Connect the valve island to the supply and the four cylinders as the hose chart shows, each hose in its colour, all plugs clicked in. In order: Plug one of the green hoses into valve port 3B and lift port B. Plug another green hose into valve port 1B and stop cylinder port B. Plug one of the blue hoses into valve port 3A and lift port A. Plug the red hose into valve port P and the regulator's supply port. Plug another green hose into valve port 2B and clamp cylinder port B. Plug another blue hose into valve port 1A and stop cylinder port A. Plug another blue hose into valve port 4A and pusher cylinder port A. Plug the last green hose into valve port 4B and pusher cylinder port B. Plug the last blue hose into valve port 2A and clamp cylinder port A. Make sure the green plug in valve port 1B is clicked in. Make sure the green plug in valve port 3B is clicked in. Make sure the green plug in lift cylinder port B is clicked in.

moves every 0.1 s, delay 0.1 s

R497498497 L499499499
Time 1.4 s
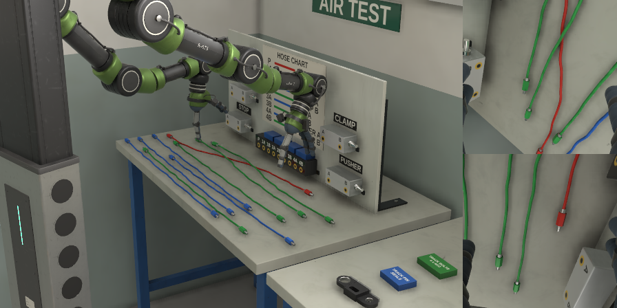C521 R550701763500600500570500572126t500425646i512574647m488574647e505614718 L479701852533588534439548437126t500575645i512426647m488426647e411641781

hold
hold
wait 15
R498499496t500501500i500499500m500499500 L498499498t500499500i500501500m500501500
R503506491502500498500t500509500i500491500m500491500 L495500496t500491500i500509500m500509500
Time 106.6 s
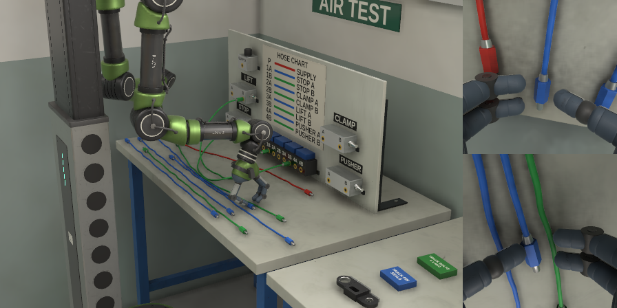C521 R514734743516599500585486551024t500479629i512520631m488520631e439658726 L421732907508599514413514452024t500521630i512480631m488480630e399659830

R496506497 L499509499
hold
Rt500499501 L500503500
Lt500501501
Rt500498502 Lt500502501
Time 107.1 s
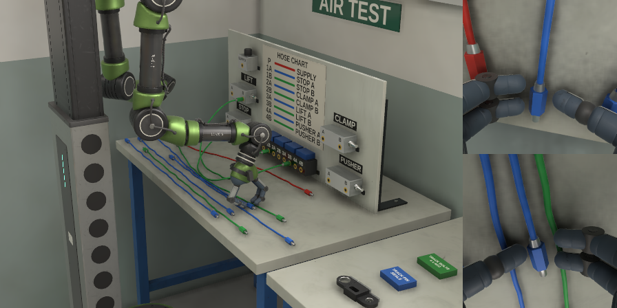C521 R513735742516599501585486551023t500480628i512520630m488520631e439658726 L420735907508599514413514452023t500520628i512480631m488480630e400659830

hold
Rt500502502i500496500m500496500 Lt500498501i500504500m500504500
Rt500503501i500495500m500495500 Lt500497501i500505500m500505500
Rt500504501m500495500 Li500505500
Rt500504501i500495501m500495500 Lt500497501i500505500m500505500
Rt500504501i500496501m500495500 Lt500497501i500505500m500505500
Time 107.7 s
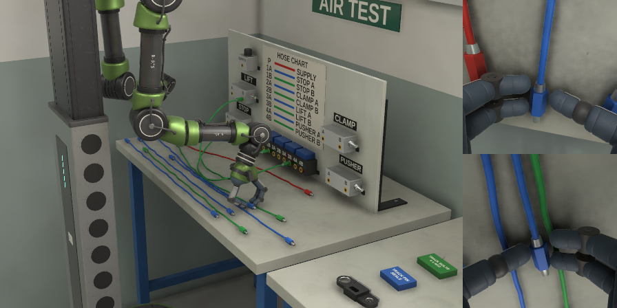C521 R513735742516599500585486551014t500485629i512516630m488515631e439658726 L420735907508599514413514452014t500516628i512485631m488484630e400659830

Rt500504501i500496501m500495500 Lt500497501i500505500m500505500
Rt500503499i500498500m500497499 Lt500497501i500505500m500502500
Rt500503498i500497499m500496498 Lt500502501i500505500m500499500
Rt500504498 Lt500498499i500503498m500503498
Lt500497499i500503498
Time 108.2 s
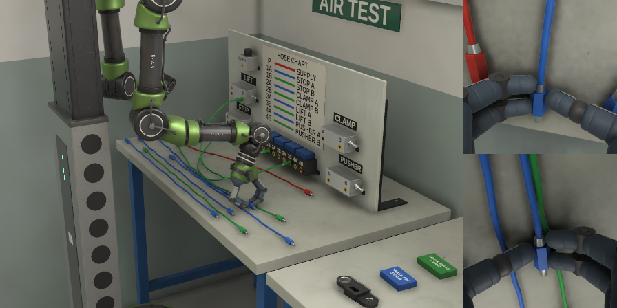C521 R513735742516599501585486551009t500487629i512513629m488513631e439658726 L421735908508599514413514452009t500514628i512489631m488487631e400659830

Lt500496499m500505499
Lt500497499m500503499
hold
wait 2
R499500499 L499498499
R499497499 L499496499
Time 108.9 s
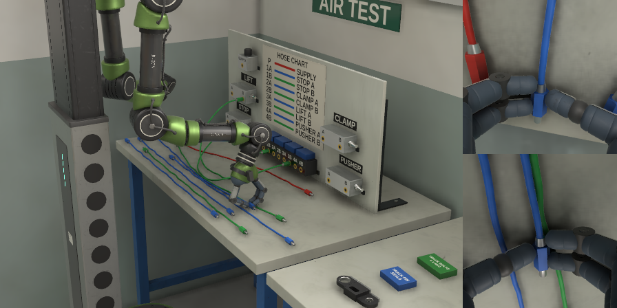C521 R513735742516599501585486551008t500488629i512513629m488513631e439658726 L421735908508599514413514452008t500513628i512489631m488488630e400659830

hold
L500497499
hold
Rt500503498i500498500m500495498
Rt500504498
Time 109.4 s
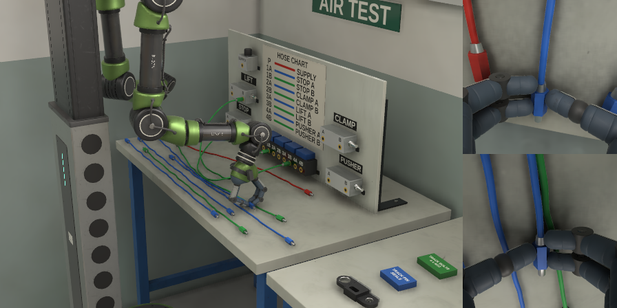C521 R513735742516599500585486551007t500488629i512512629m488513631e439658726 L421734907508599514413514452008t500513628i512489631m488488630e400659830

R499498500 L499498499
R499494500501500498500t500505498i500497499m500494498 L499494499
R499487499501500497500t500505497m500494497 L499487499
R499479499502500494500t500506497i500496498m500493497 L499479498
R499471500503500492500i500495498m500492496 L498471497
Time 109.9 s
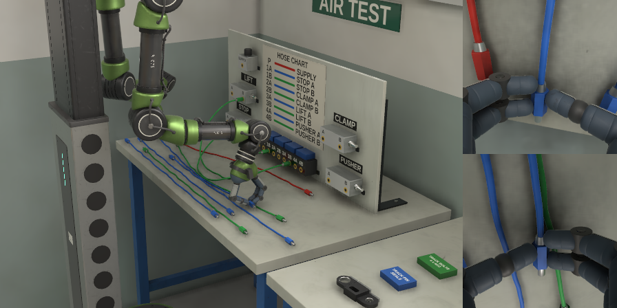C521 R513732742518598501584484551006t500489628i512512630m488512631e436658725 L421732907508599514413514452008t500513628i512489631m488488630e399659829

R500460501504500488500t500507497 L496459495504500498500
R501449502505500485500t500507496i500495497 L494448493509500496500
R501441502506500483500t500508496i500494497m500491495 L491441489513500495500
R500438503506500483500 L490438485515501494500
R499440506506498483500t500509495m500490495 L490440483515503494500
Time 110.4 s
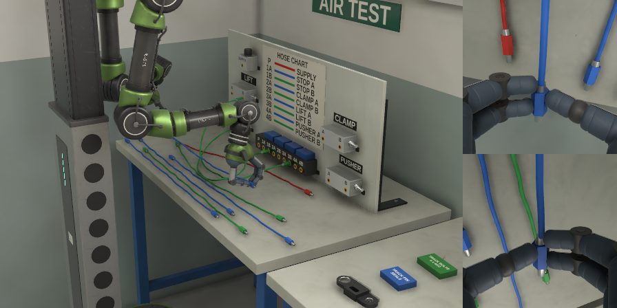C521 R514712743537593508579464549005t500490628i512511630m488512631e424655721 L419712905513596524414523454008t500513628i512489631m488488630e395658817

R499446510505495484500t500509494i500493496 L491445482512506495500
R499457511502489489500 L496456486508511498500
R498468512499483494500t500510494i500492496m500489494 L503468490503517501500
R498478513496480497500 L509477495500521503500
R497483514495479497500t500510494i500491495m500488493 L513482497498523504500
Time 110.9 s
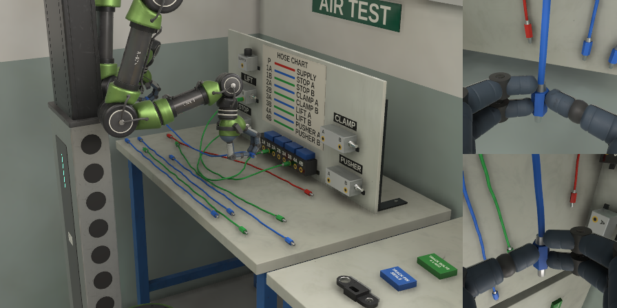C521 R514692748551584518564449558004t500491627i512511630m488512632e419652716 L417692899521592534410532471008t500513628i512489631m488488630e391657808

R497486514495479497500 L515485497497523504500
R496487514495479498500t500511493i500490494m500487492 L517487497497523503500
R495489515495479499500 L518489497497523503500
R495490517495479499500 L520490497497523503500
R496492519495479499500t500512492i500489494m500486492 L522492497496523503500i500502499m500503499
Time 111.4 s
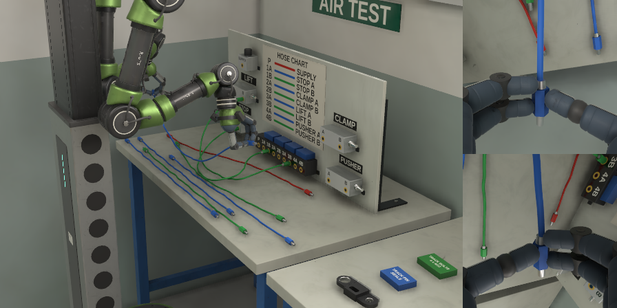C521 R512686754546585526541453579004t500491627i512511631m488512632e421653713 L424686898526594522403526503005t500512628i512491630m488489630e391658813

R497494521495478499500 L523494497496523503500t500498499i500502499m500503499
R499495523496478499500t500513491i500488493m500485491 L525495497496523503500t500497499i500502499
R500497525496478498500 L526496496496523503500t500498502i500504501m500503501
R502498527496479499500 L528496496495523502500t500498503m500503502
R503500529494479500500t500514490i500487492m500484490 L528497496495523502500t500498502
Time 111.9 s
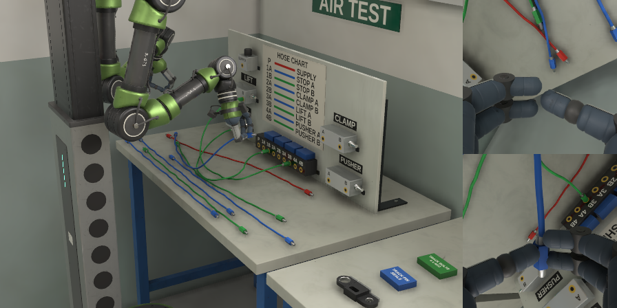C521 R511684765538586534512459590004t500491627i512511631m488512632e428654711 L435683896526596507409522535000t500509628i512494630m488492629e394659820

R504501531494479501500 L529498496494522502500t500496501m500503501
R504502527494482501500t500515489i500486491m500483489 L526499497495519502500t500493495i500505497m500505497
L516499498t500487490i500511493m500511493
R501500507 Lt500485487i500513491m500513491
R499499501500499500500 L500499498500501500500t500489492i500509494m500509494
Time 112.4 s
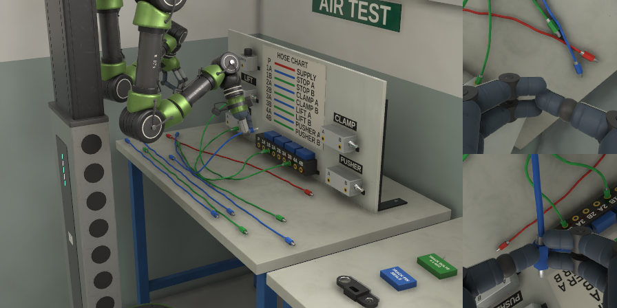C521 R513684775528589535489466594003t500491627i512511631m488512632e436657716 L446683895523597493420523556000t500503626i512498629m488498629e398659826

R498499499 Lt500494497i500505498m500505498
Lt500500501i500501500m500501500
Lt500503502i500498502m500498502
Lt500503501i500497501m500497501
Lt500502501i500498501m500498501
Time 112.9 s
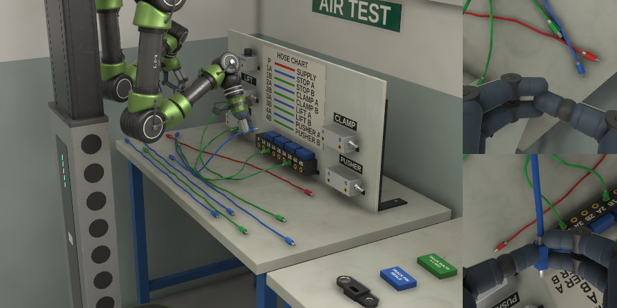C521 R513684775528589536489466593003t500491627i512511631m488512632e436657716 L446683894523597493421523556000t500505627i512497630m488497630e398659826

Lm500499500
L498502500500499500500t500502500i500499500m500499500
L498507503500497500500t500507501i500493501m500493501
L497515508500494501500t500514502i500486501m500487501
L496525513501489502500t500515502i500484501m500485501
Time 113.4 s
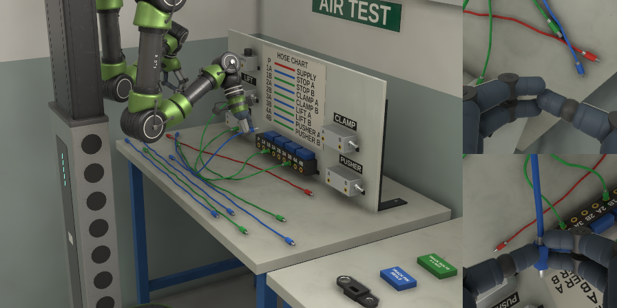C521 R513684776528589536489466593003t500491627i512511631m488512632e436657716 L445684895523597494420523555000t500509628i512493631m488493631e398659826

L496531517501485502500t500510501m500489500
L495535518501482503500i500494500
L495534519501481503500
L495534518502480503500
L495534518502480503500
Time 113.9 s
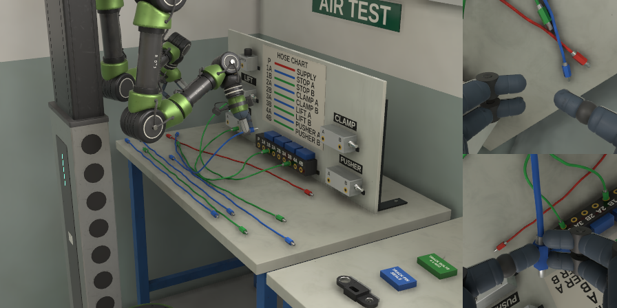C521 R513684776528589536489466593003t500491627i512511631m488512632e436657716 L444700904520598500407519532024t500521630i512480631m488480631e400659829

L495534517502480503500
L495533517501482503500
L496530515501485502500
L497525512501489502500
L497518508501493501500
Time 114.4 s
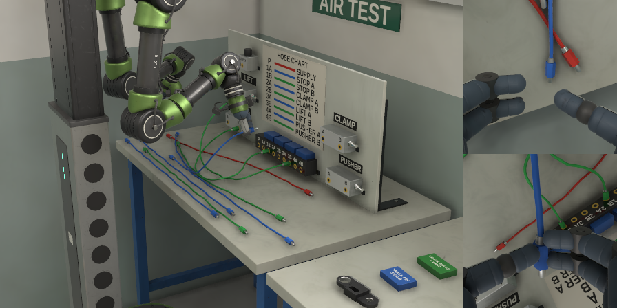C521 R513684776528589536489466593003t500491627i512511631m488512632e436657716 L442713911515599506401515509024t500521630i512480631m488480631e403659834

L498510504501496500500
L498504501500498500500
L499501500
hold
hold
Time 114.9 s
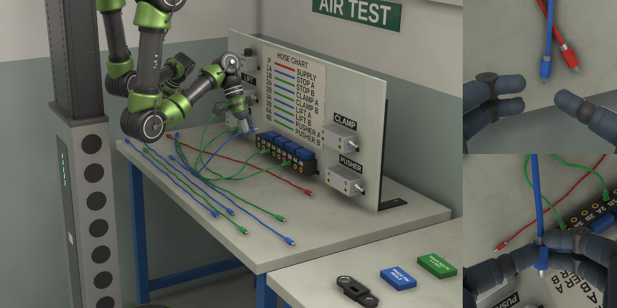C521 R513684776528589536489466593003t500491627i512511631m488512632e436657716 L442717912514599507401514504024t500521630i512480631m488480631e404658836

hold
L500518499
L500536499
L500542499
L500534499
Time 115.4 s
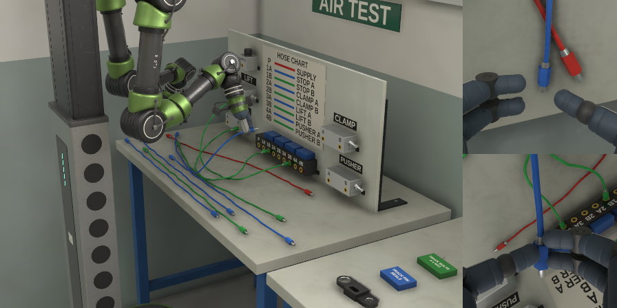C521 R513684776528589536489466593003t500491627i512511631m488512632e436657716 L442726912514599507401514504024t500521630i512480631m488480631e405658836

L501522499
L503514499
L513507499
L523503498
L522501498
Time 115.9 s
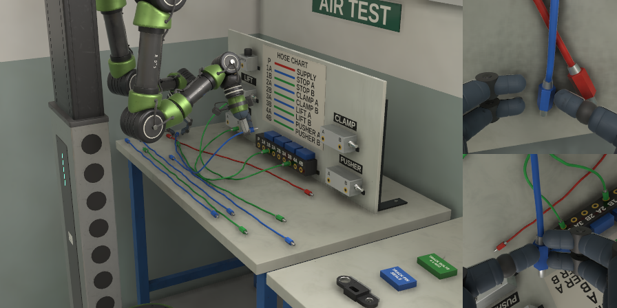C521 R513684776528589536489466593003t500491627i512511631m488512632e436657716 L446733912514599507401514504024t500521630i512480631m488480631e407658839

L513501499
L502504499
L495505499
L494505499
L495505499
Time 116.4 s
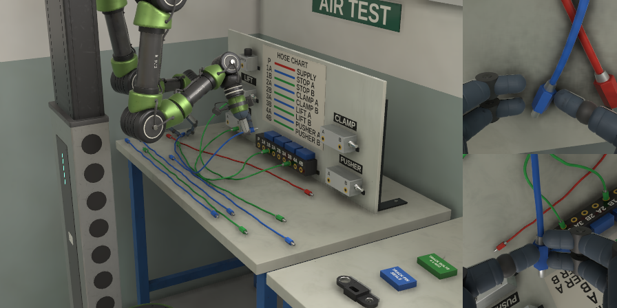C521 R513684776528589536489466593003t500491627i512511631m488512632e436657716 L448735912514599507401514504024t500521630i512480631m488480631e408658840

hold
hold
hold
Lt500498502i500505500m500504500
Lt500497501i500506499m500505499
Lt500496501m500505500
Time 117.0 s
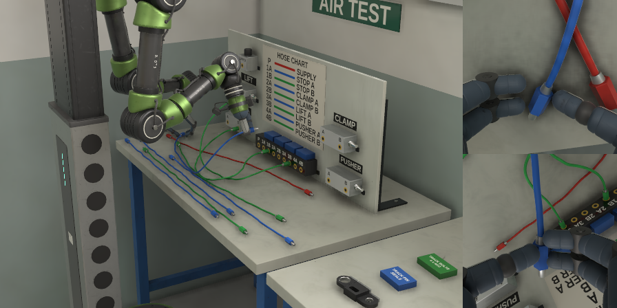C521 R513684776528589536489466593003t500491627i512511631m488512632e436657716 L448735912514599507401514504020t500519629i512481631m488481631e408658840

L500502499t500496501i500506500m500505500
Lt500501501i500505500m500502500
Li500505500m500499500
Li500505500m500499500
Lt500501501i500501500m500501500
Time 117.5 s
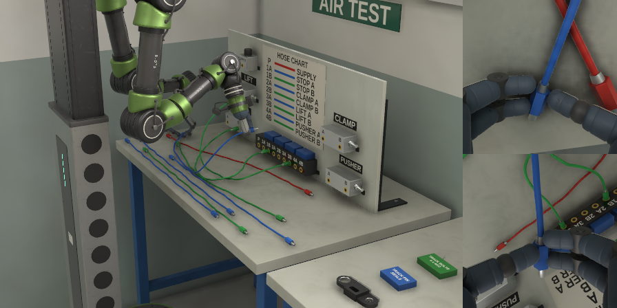C521 R513684776528589536489466593003t500491627i512511631m488512632e436657716 L448735912514599507401514504012t500516628i512489631m488484631e408658840

Lt500497499i500502498m500504498
hold
hold
Lm500502499
hold
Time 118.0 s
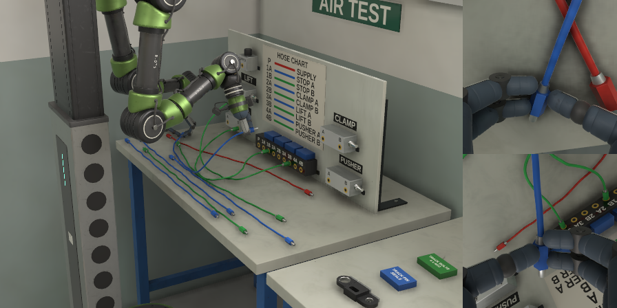C521 R513684776528589536489466593003t500491627i512511631m488512632e436657716 L448735912514599507401514504010t500515628i512490630m488486630e408658840

L499498499
L499496499
hold
hold
L500498499t500497499m500503499
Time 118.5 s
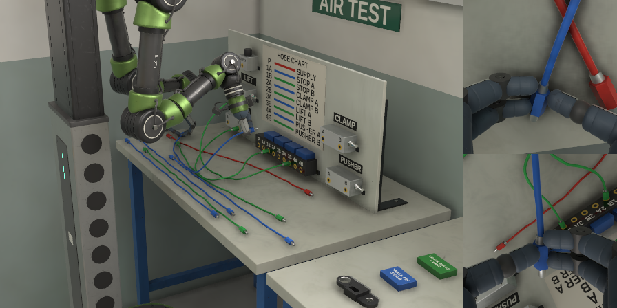C521 R513684776528589536489466593003t500491627i512511631m488512632e436657716 L448735912514599507401514504010t500515628i512490630m488486630e408658840

Lt500496498i500502499
Li500503499m500504499
Lt500496498
Lt500495498i500504499m500505498
hold
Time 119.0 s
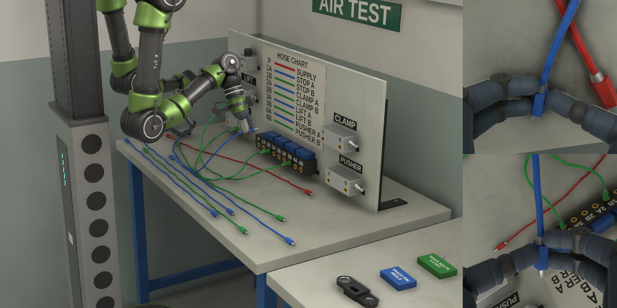C521 R513684776528589536489466593003t500491627i512511631m488512632e436657716 L448734912514599507401514504008t500513628i512491630m488487630e408658840

Lt500494497i500504498m500505497
Lt500494497i500505497m500506497
R499498499 L499498499t500493497i500506497m500507497
R499493499501500499500 L499493499t500493496
R499490500502500498500 L499486499i500507497
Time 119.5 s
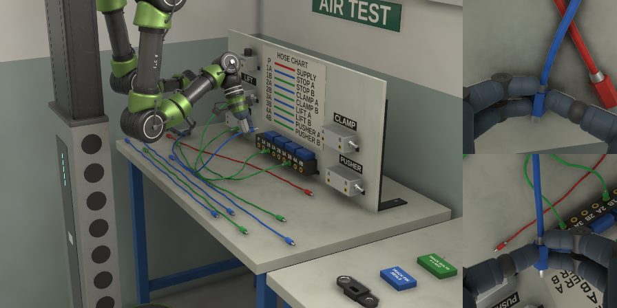C521 R513684776528589536489466593003t500491627i512511631m488512632e436657716 L448734912514599507401514504006t500512628i512491630m488487630e408658839

R498498503500499499500 L500478499500501500500t500492496m500508496
R498510507498499501500 L500470498500504500500i500508496
R499522511497497503500 L501461497499509499500t500491495m500509495
R500530514496495504500 L502455496498514499500t500491495i500509495
R501534516495492504500 L503453494498518499500t500490494m500509495
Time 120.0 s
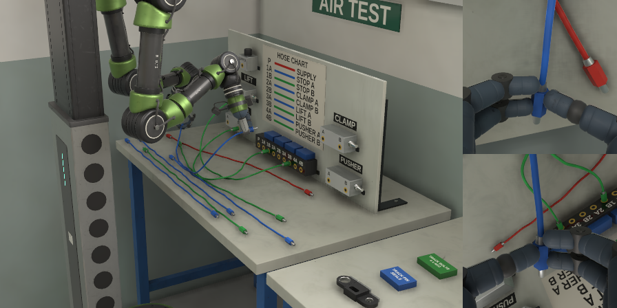C521 R512687778527590535487468594003t500491627i512511631m488512632e438657717 L448722912515599506402514510005t500512627i512491631m488488630e406658837

R501536518494491504500 L504454492497520499500i500510494m500510495
R502536518494490505500 L505457490497520498500t500489494
R503534519494490505500 L506459490497520498500t500489493m500511494
R504532521494489505500 L508462488497521498500i500511493
R506530523494489505500 L511464486497521498500
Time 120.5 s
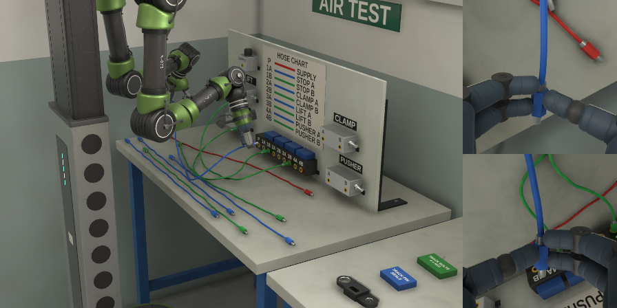C521 R513703787516594529476475594003t500491627i512511631m488512632e445659723 L450703908518598497409518538004t500511627i512491631m488488631e405658835

R508528525493489505500 L514467483497521498500t500488493i500512493m500512493
R511526526493489505500 L518470482497521499500
R514523527493489505500 L522474480497521499500t500488492i500513492
R517521528494490505500 L526478480497521498500t500488492m500513492
R520519528494490505500 L531483480497521498500
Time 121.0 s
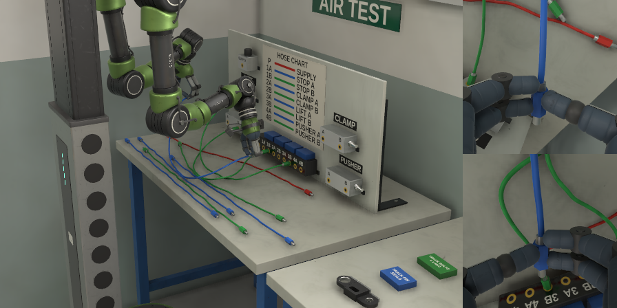C521 R518715798504598521462482591003t500491627i512511631m488512632e456659736 L458690901517598487426521563003t500510626i512491631m488488631e407658836

R522518528494490504500 L535487483497521498500t500487492i500514491m500514492
R525516526495491504500 L541493488497520498500
R525515523495492503500 L544498494498519498500t500486490i500515490m500515491
R523513518497495502500 L544503501498516498500
R520511514498496501500 L540505505498513498500
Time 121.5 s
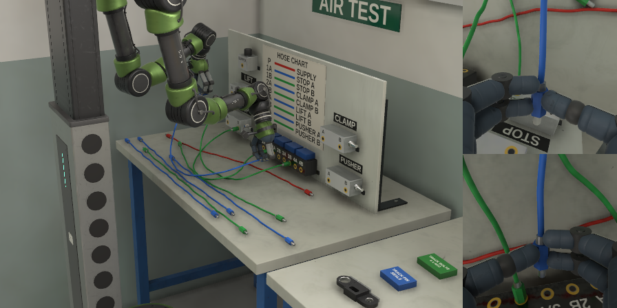C521 R528723809495599512451487586003t500491627i512511631m488512632e469655752 L475687895514597479449526582003t500510626i512491631m488488631e415656841

R516508509 L532505508499508499500
R512506506 L523504507
R508504504 L514502505
L508501503
hold
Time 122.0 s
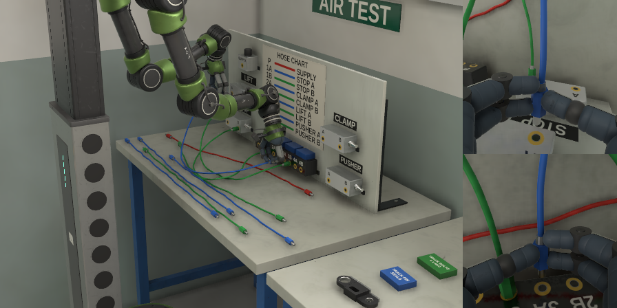C521 R534726813494599511449488585003t500491627i512511631m488512632e474652757 L487689899513596476457527586003t500510626i512491631m488488631e422654845

R500500499
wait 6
L499499498
hold
hold
hold
R503499500500498500500 L503499501499499501500
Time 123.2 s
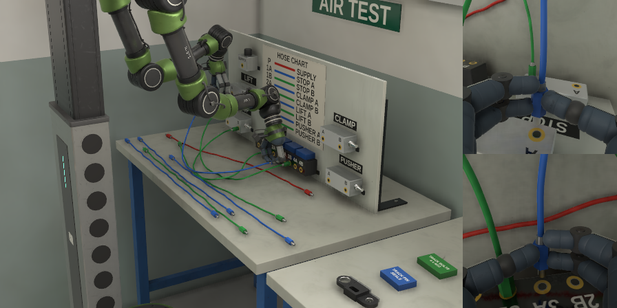C521 R534727813494599511449488585003t500491627i512511631m488512632e474652757 L487689899513596476457527586003t500510626i512491631m488488631e422654845

R506499501500497499500 L506498503499497502500
R508499502500497499500 L508498504
R507499502 L507499503
R505499502 L505499502
R504499502 L504499502
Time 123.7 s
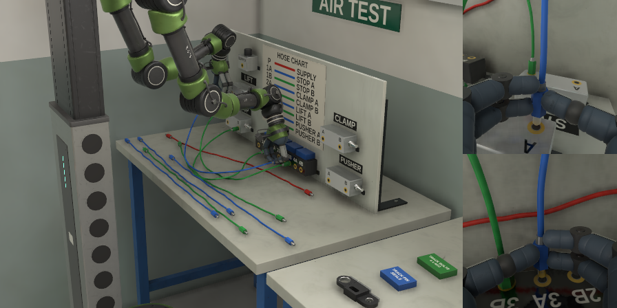C521 R537727815495599511446488584003t500491627i512511631m488512632e476651759 L490689900512596475454527584003t500510626i512491631m488488631e425653848

R504499502 L504498502
R504499502 L504499502
R504498502 L504499501
R503498501 L504499501
R503498501
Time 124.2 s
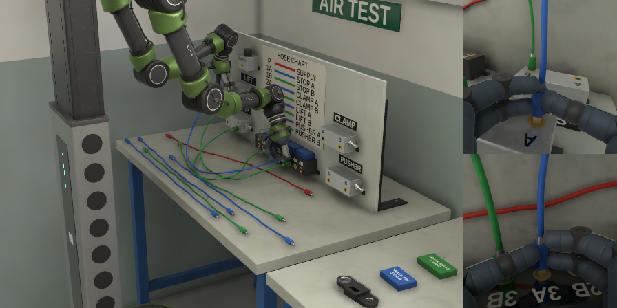C521 R539727815495599510446488584003t500491627i512511631m488512632e477650760 L492689901512596475454527584003t500510626i512491631m488488631e427652849

hold
hold
hold
R503499502501500499500 L502498501
R505499503 L504498502500500499500
R508499504501499498500 L507498503
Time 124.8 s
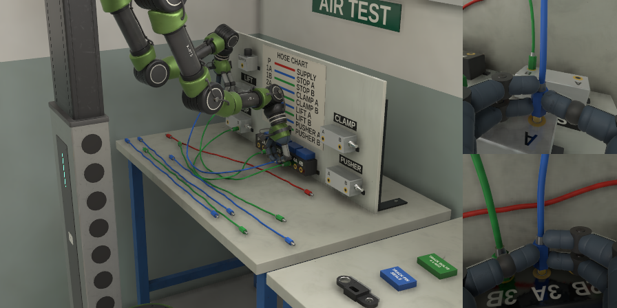C521 R539727816495599511446488583004t500491627i512511631m488512632e477650760 L492689901512596475454527584003t500510626i512491631m488488631e427652849

R510498505501499499500 L509497505
R511498506 L511497505501500499500
R513497507 L511497506
R513497507 L512497506
R513497507
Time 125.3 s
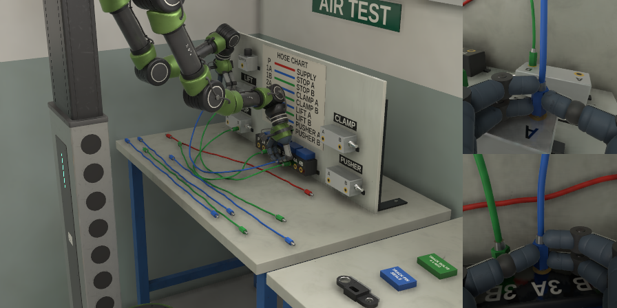C521 R541726817495599511445488583004t500491627i512511631m488512632e480648763 L493689902512596475454528584003t500510626i512491631m488488631e429650851

hold
R508498505 L507498504
R504498503 L503498501
R501498500 L499498499
R499499499 L497499498
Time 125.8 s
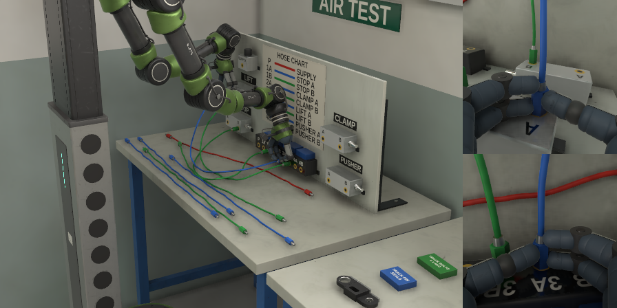C521 R541727817496599511445488583004t500491627i512512631m488512632e479649762 L494689903513596476454527585003t500510626i512491631m488488631e429651850

R498499499 L496499497
R498499499
hold
hold
Lt500486491
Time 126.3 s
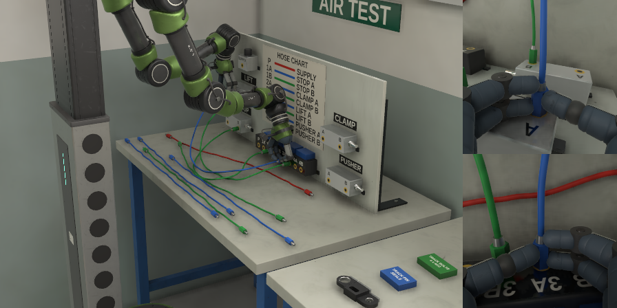C521 R541727817496599512446488583004t500491627i512511631m488512632e478650761 L494689903513596476454527585003t500510626i512491631m488488631e428651850

R499499499t500509494i500491494m500489493 L498499498t500491494i500509493m500509493
Rt500497500i500501498m500499497 Lt500502500i500498497m500500497
R498499499t500489502i500508499m500507498 L497498498t500510503i500490499m500493499
R498498498t500487503i500509500m500508499 L495495498t500512504i500489500m500492500
R497496497t500487503m500508499 L492492498t500511504m500492501
R496494495t500492502m500504500 L485487496t500505501m500496500
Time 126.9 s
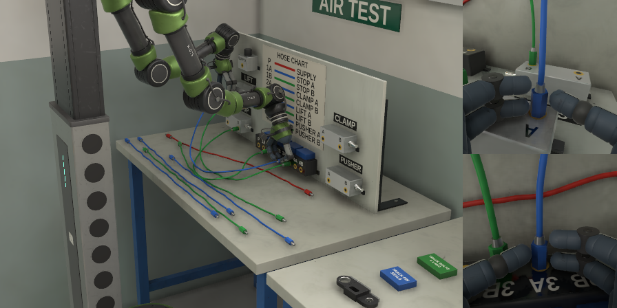C521 R540726817496599512445488583021t500481628i512519630m488519630e478650761 L493688902513596476454527585022t500520629i512481630m488481631e427652849

R494492494t500494502m500501500 L477483493500499500500t500501500i500499500
R492489492 L468485490500494500500
R489487490 L462489487501488499500t500499500
R485486487501501500500t500501500 L460496487502483498500
R482485484502501499500t500503499 L463501488504480497500
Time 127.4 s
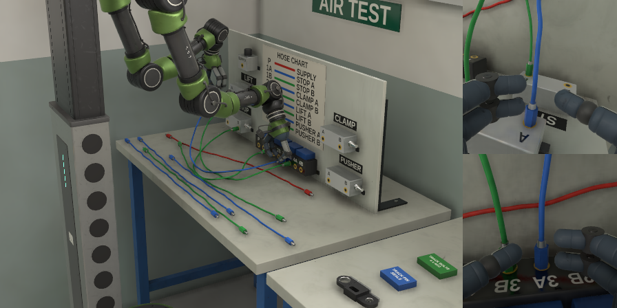C521 R537721813496599512446488583027t500476630i512520630m488520630e473652756 L480683899517596479445527579024t500521629i512480630m488480630e418655844

R480486480503501499500 L467505490504479496500
R481488477504502498500 L470507491505478495500
R483490473505502498500 L472508492504478495500
R486491471506503497500t500501500 L473508493504478495500
R490492470507503497500 L474508494504478495500
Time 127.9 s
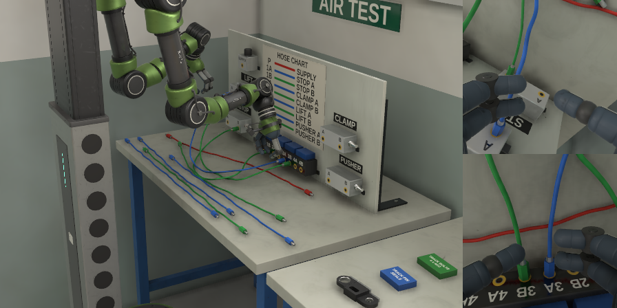C521 R529716804499598518448484584025t500478629i512520630m488520630e463657743 L467686895529596493424527559024t500521629i512480630m488480630e406658834

R494492470507503497500 L475509495503478496500
R499493470507503497500 L476510496503478496500
R504493470507503496500 L476510497502478496500
R508494471507503496500 L476510498502479496500
R511494472507503496500 L477510499502479497500
